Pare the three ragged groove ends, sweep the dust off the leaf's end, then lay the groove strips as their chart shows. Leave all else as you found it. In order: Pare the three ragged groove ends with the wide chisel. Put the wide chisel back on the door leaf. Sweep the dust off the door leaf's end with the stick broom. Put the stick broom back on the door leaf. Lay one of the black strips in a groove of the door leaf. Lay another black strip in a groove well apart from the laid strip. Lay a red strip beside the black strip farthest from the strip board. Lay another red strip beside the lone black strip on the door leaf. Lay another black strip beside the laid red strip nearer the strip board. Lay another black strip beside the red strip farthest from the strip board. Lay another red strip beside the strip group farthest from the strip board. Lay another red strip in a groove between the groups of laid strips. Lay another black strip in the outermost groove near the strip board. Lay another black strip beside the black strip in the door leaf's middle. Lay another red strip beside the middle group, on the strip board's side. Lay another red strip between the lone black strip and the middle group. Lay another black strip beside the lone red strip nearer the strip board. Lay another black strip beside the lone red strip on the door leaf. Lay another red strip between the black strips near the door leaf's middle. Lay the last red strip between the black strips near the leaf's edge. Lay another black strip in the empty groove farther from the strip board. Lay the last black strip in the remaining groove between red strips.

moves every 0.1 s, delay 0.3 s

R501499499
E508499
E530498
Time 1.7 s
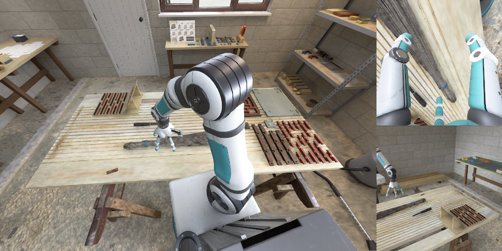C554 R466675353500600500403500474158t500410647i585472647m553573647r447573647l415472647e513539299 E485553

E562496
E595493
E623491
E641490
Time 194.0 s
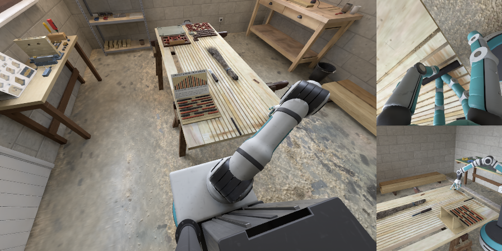C557 R659691389501600509403503477011t500486646i589471645m507511645r493511645l411471645e593577324 E485556

hold
Rm498493496
hold
hold
R498498499
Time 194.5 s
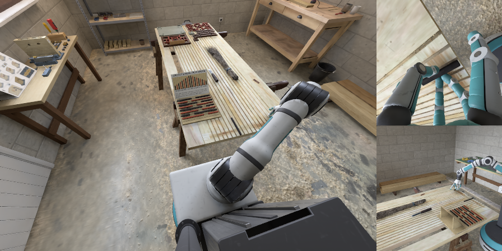C557 R660692389501600509403504476011t500486646i589471645m507511645r493511645l411471645e594578324 E485556

hold
hold
hold
R499503499
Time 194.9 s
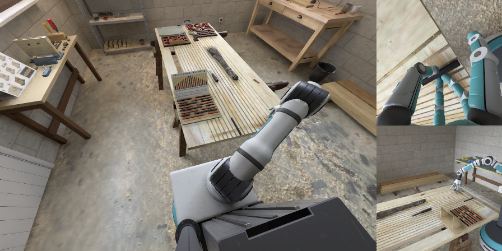C557 R660692389501600509403504476011t500486646i589471645m507511645r493511645l411471645e593577324 E485556

R498506499500499500500
R499506499
R500504499
R502503500
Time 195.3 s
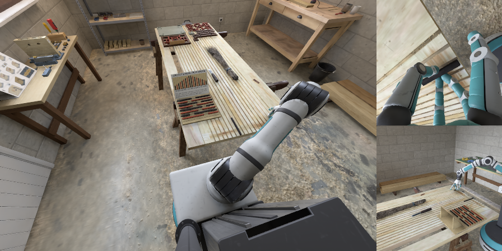C557 R659693389501600509403503476011t500486646i589471645m507511645r493511645l411471645e593578324 E485556

R503502500
R500501499
R497500498
R498500499
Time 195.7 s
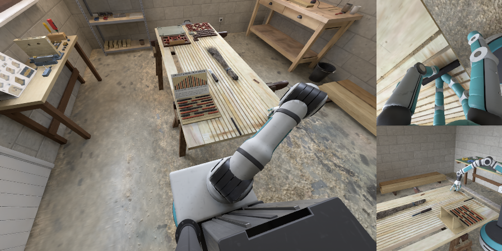C557 R660695389501600509403503475011t500486646i589471645m507511645r493511645l411471645e594579324 E485556

R501500500
hold
R499499499t500506497m498496498r502495498
Rt500502499m499498499r501498499
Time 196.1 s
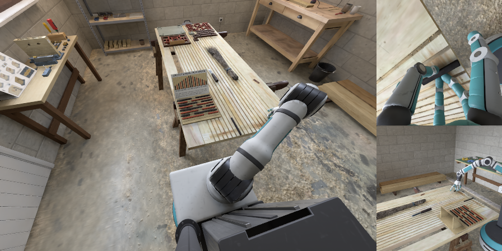C557 R660696389501600509403504475011t500486646i589471645m507511645r493511645l411471645e594580324 E485556

Rt500499500m501500500r500501500
Rm501500500r499501500
Rt500499500m501501500
Rr499501500
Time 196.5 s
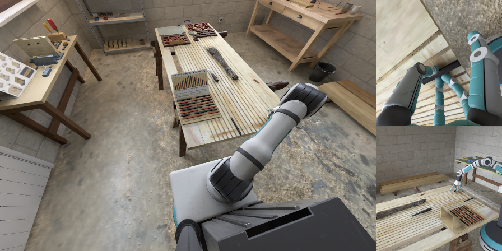C557 R660696389501600509403504475012t500485646i589471645m507511645r493511645l411471645e594580324 E485556

Rt500499500m501501500
hold
hold
R499498499
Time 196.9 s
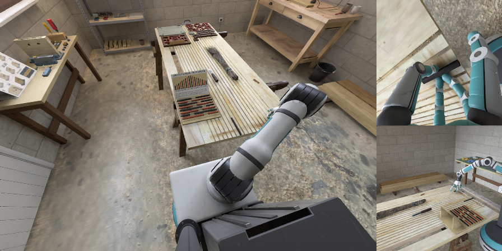C557 R660696389501600509403503475015t500484646i589471645m508512645r492512645l411471645e594580324 E485556

hold
R499498499t500499500i509497495m501501500r499501500l491497495
Rt500498500i513496492m501501501r498502501l485495491
Ri513496492m502502501l484495490
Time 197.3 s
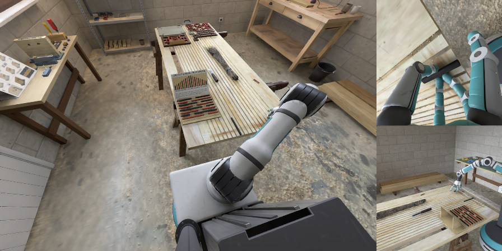C557 R659696389501600509403504475016t500483646i589471645m509513645r492513645l411471645e594580324 E485556

Ri513496491l486495490
Ri511497492r499501501l491497493
R499497499i508497493l494498495
R499495499
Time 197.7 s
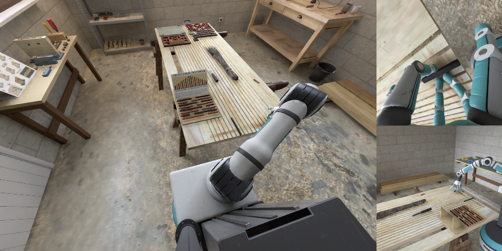C557 R659696389501600509403504475020t500481646i602467638m510514646r490514646l396466636e594580324 E485556

R499491499l498499498
R499488499t500501500i503499497r500499500
R496484500500502500500
R490483501500504500500l499500499
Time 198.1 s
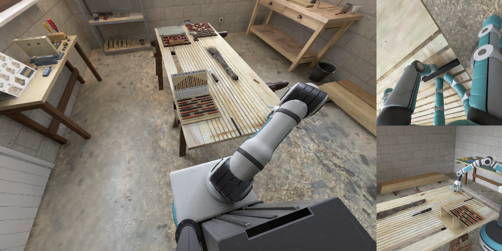C557 R659695389501600509403504475021t500481646i610464632m511515646r489515647l388464630e594579324 E485556

R480486503499509501500i504499496
R471490504499513501500
R465494506499516501500
R462496506499518501500
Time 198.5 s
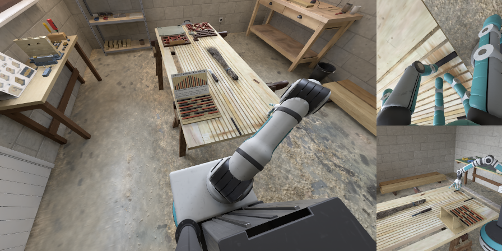C557 R656688389502600509402503480020t500482646i610464631m511515646r489514647l388463629e592575323 E485556

R460497506499518501500
R461496506500518501500
R461496506499518501500
R461497506499518501500
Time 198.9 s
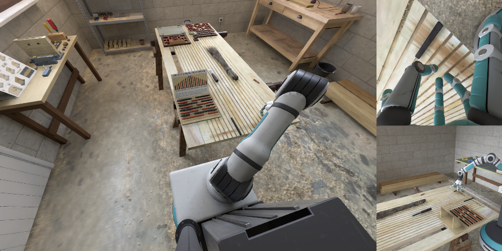C557 R641686392502600507400502505020t500482646i611464631m511515646r489514647l387463629e584568324 E485556

R460497506499518501500
R461497506499518502500
R461496506500518502500
R461496506500518501500
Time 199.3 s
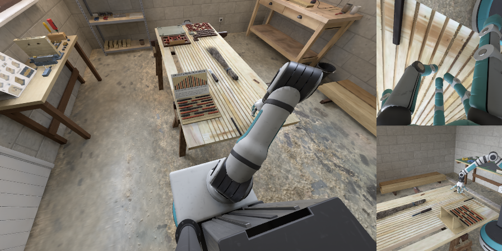C557 R624686395503600506405501532020t500482646i611464631m511515646r489514647l387463629e576562325 E485556

R461496506499518501500
R461497506499518502500
R461497507499518502500
R461497506499518501500
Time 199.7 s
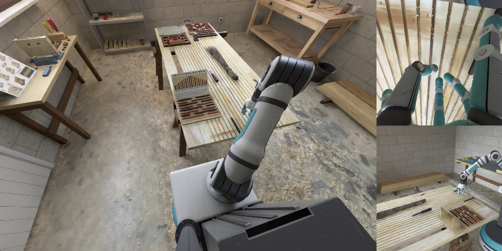C557 R607684398503600504418500557020t500482646i611464631m511515646r489514647l387463629e568558326 E485556

R461497506499518501500
R461497506499518501500
R461497506500517501500
R459498507500516501500
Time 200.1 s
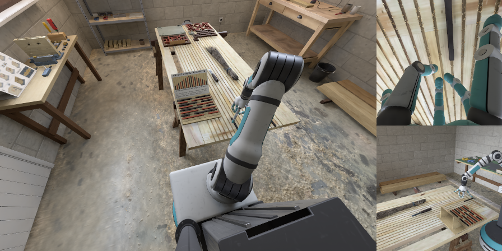C557 R593684401502600502434500575020t500482646i611464631m511515646r489514647l387463629e560556328 E485556

R456502507499515502500
R453505508499513502500
R453506508500511501500
R455506507500509501500
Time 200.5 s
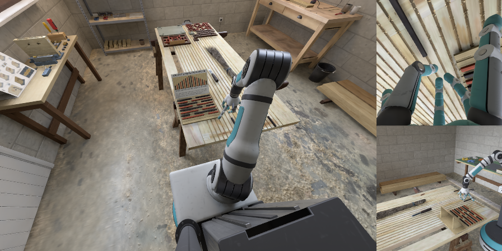C557 R573683405502600501458500591020t500482646i611464631m511515646r489514647l387463629e553554329 E485556

R466504505500506501500
R480502503500504501500
R491500501
hold
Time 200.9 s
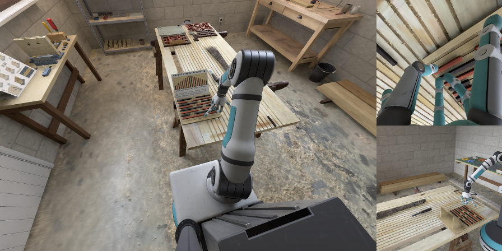C557 R553686409500600500473500596020t500482646i611464631m511515646r489514647l387463629e545556332 E485556

hold
hold
hold
hold
R502500499
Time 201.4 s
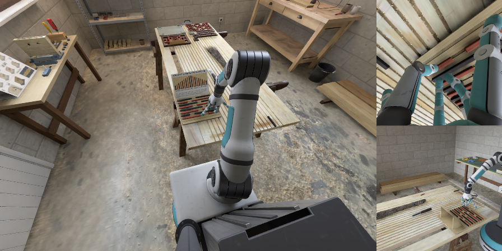C557 R550686409500600500475500597020t500482646i611464631m511515646r489514647l387463629e542556333 E485556

hold
hold
hold
R500504499
R500509498
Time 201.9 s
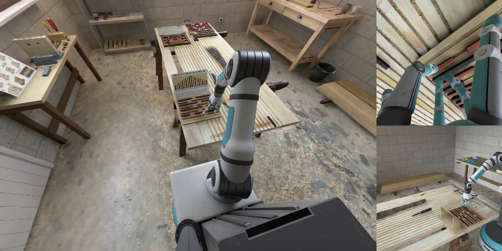C557 R550686409500600500475500597020t500482646i611464631m511515646r489514647l387463629e543556333 E485556

R501512498
R501512499
R501509499
R500506499
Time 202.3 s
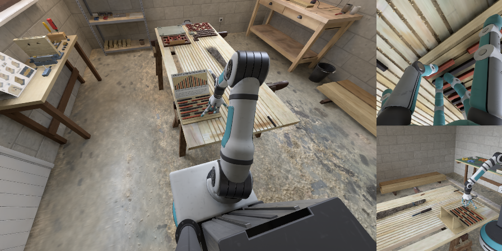C557 R550689409500600500475500597020t500482646i611464631m511515646r489514647l387463629e543557334 E485556

R500503499m500500501r500501500
hold
Rm500502502r499503501
Rt500503500i502499498m499500501r500502501
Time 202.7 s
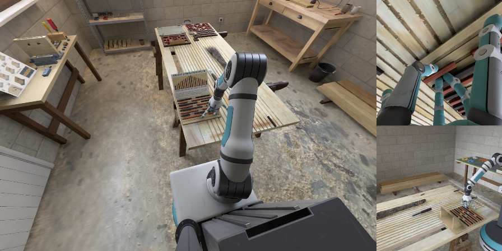C557 R550693409500600500475500597018t500482646i611464631m510513645r490513646l387463629e543559336 E485556

Rt500505500m497498501
Rt500505500m500502500
Rt500501500m499500500r500501501
Rt500503498i501500499m497497498r502498499l502501502
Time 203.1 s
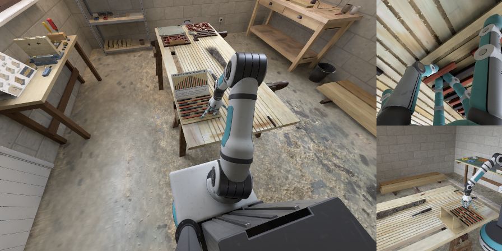C557 R550693409500600500475500597016t500484647i611464631m510512646r490512646l387463629e543559336 E485556

Rt500507495i498501502m495493496r504495496l506502505
Rt500509494i494502505m495493495r505494496
Rt500508495i493502506r504495497l506502505
Rt500508496i493502505l506502505
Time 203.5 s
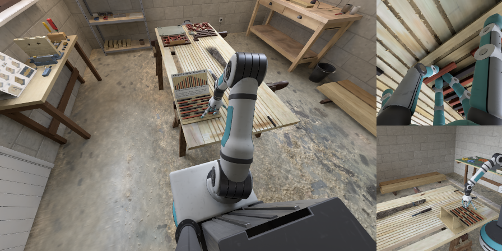C557 R550693409500600500475500597014t500486646i610464631m509512646r490512646l388464630e543559336 E485556

Ri494502504m497494497l506502505
Ri495502503m497493497l506502504
Ri494502504l506502504
Ri493502504l507502504
